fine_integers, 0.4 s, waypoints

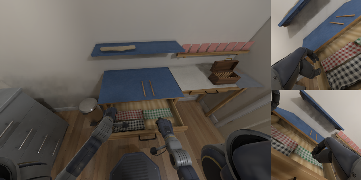R 323 -182 834, 50 0 -87, 87 2 50, 0, tips 15 44 124, 24 51 125, 6 52 124, -10 41 64, -21 39 58. L 403 107 840, 23 0 -97, -97 3 -23, 27, tips 15 -26 124, 24 -68 126, 7 -67 126, -10 -41 66, -21 -39 60. Base. Head -6 49. Camera 108 -8 1442, 66 -7 -75, -10 -100 0
32266,-18247,83436,19102,19444,5121,0,1481,4411,12407,2364,5071,12542,623,5182,12438,-956,4059,6357,-2116,3904,5753,40327,10719,84043,-20713,21322,-2413,2667,1500,-2584,12446,2376,-6757,12553,666,-6746,12553,-954,-4054,6558,-2089,-3867,5978,0,0,0,-993,8500

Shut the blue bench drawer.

28617,-20738,82125,17960,17990,6847,45,1619,5729,11900,2137,4384,12269,563,4683,12160,-952,4056,5925,-2077,3945,5396,40341,10739,84035,-20715,21320,-2408,2709,1513,-2504,12417,2389,-6850,12522,668,-6741,12556,-955,-4038,6498,-2066,-3867,5960,15,5,-3,-1005,8500
